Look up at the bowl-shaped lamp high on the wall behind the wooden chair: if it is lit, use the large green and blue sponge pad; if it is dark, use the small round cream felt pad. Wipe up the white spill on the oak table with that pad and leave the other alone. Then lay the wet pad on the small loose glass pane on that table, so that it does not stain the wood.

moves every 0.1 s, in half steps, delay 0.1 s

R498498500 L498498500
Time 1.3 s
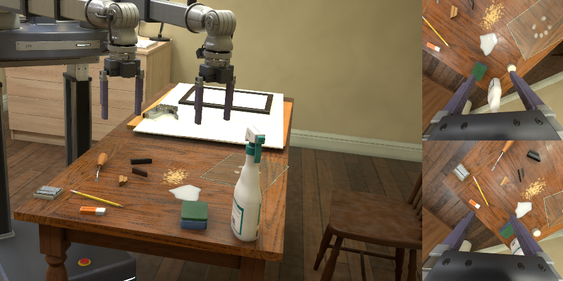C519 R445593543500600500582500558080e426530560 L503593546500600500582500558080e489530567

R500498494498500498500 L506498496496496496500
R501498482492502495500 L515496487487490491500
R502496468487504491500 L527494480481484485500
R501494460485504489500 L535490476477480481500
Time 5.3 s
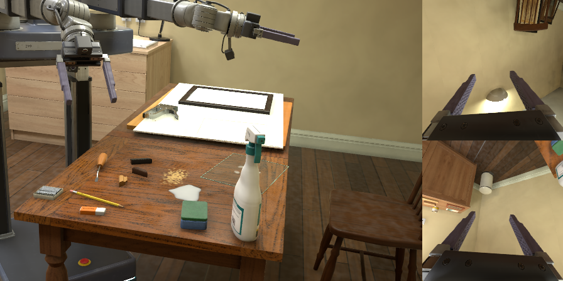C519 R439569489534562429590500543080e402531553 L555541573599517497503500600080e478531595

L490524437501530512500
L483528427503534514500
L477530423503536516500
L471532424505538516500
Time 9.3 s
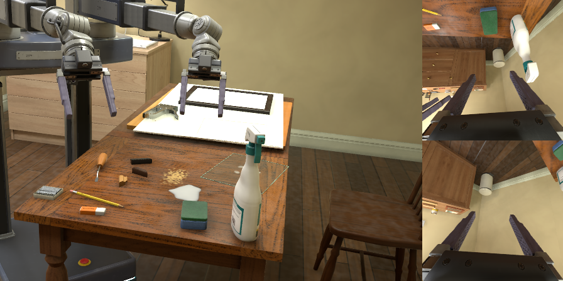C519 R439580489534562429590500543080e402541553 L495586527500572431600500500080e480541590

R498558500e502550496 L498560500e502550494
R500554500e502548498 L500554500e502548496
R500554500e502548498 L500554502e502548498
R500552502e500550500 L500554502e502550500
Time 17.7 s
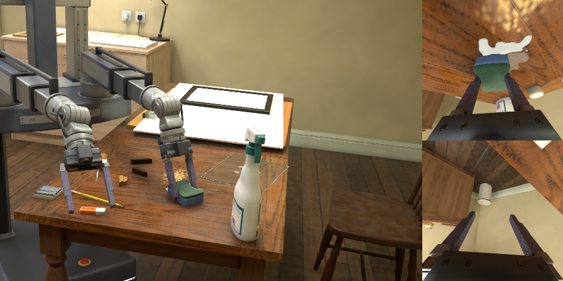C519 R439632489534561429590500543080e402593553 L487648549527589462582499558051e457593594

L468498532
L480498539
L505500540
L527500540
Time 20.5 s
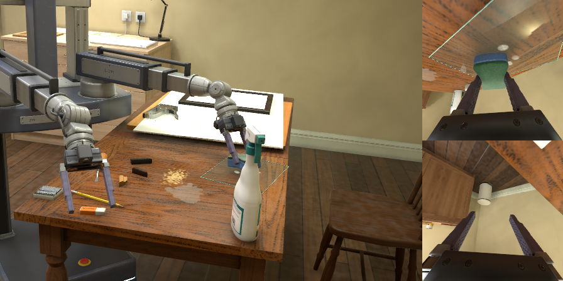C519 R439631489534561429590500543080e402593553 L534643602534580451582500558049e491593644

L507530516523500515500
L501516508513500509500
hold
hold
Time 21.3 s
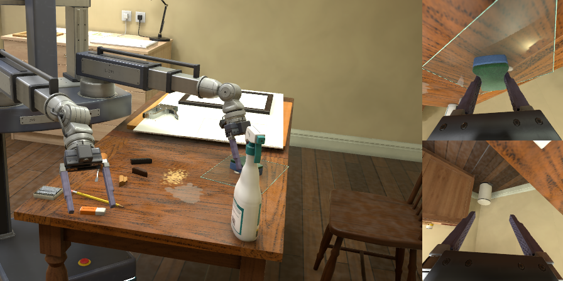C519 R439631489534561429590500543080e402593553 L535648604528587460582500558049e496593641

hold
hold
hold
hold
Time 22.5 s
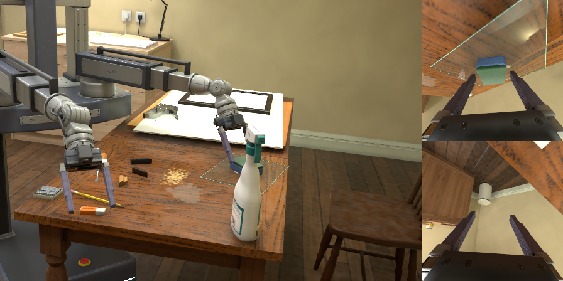C519 R439631489534561429590500543080e402593553 L530640611538575446582500558080e484593655

L456450559475500482500
L463456550479500485500
L476470534485500491500
L489484517492500495500
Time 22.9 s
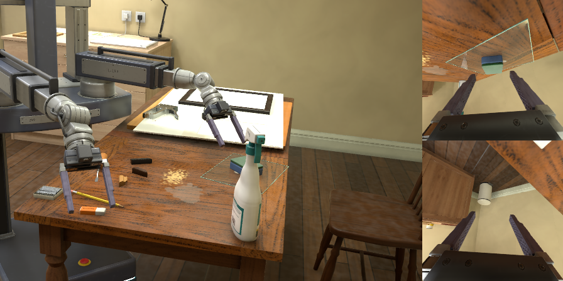C519 R439631489534561429590500543080e402593553 L523632621545562436582500558080e471593669

L496494504
hold
hold
hold
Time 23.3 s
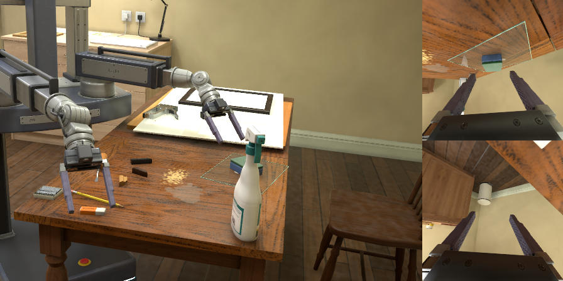C519 R439631489534561429590500543080e402593553 L523631621545561435582500558080e471593670

hold
hold
hold
hold
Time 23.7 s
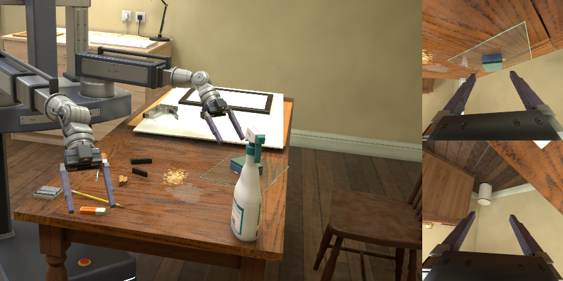C519 R439631489534561429590500543080e402593553 L523631621545561435582500558080e471593670

hold
hold
hold
hold
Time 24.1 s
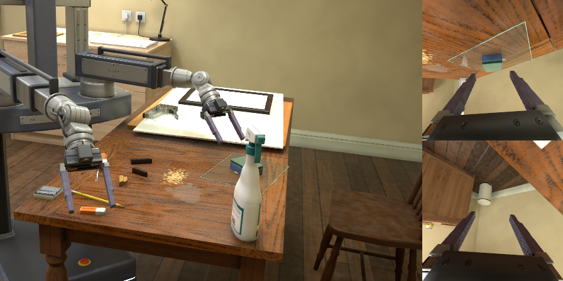C519 R439631489534561429590500543080e402593553 L523631621545561435582500558080e471593670

hold
hold
hold
hold
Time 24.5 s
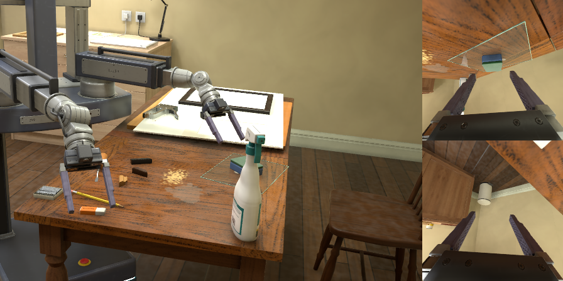C519 R439631489534561429590500543080e402593553 L523631621545561435582500558080e471593670

hold
hold
hold
hold
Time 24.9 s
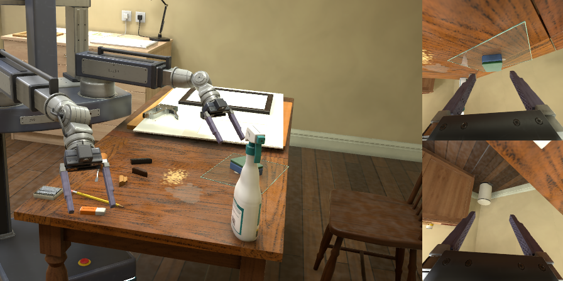C519 R439631489534561429590500543080e402593553 L523631621545561435582500558080e471593670

done
